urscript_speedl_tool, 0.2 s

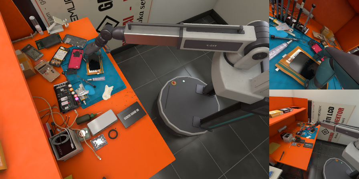R -192 874 585, 2 100 -3, -98 1 -21, 74, tips 15 3 122, 24 92 122, 6 92 123, -8 31 78, -18 32 70. Camera 1670, 8 91 40, 100 -9 0

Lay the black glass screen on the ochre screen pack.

speedl(in_tool([0.003, -0.012, -0.063, 0.00, 0.00, 0.00]), a=5)
rq_move(9)
set_thumb([0.000, -0.028, 0.000])
set_index([0.000, 0.025, -0.005])
set_middle([0.000, 0.028, 0.000])
set_ring([0.000, 0.000, 0.000])
set_little([0.000, 0.000, 0.000])
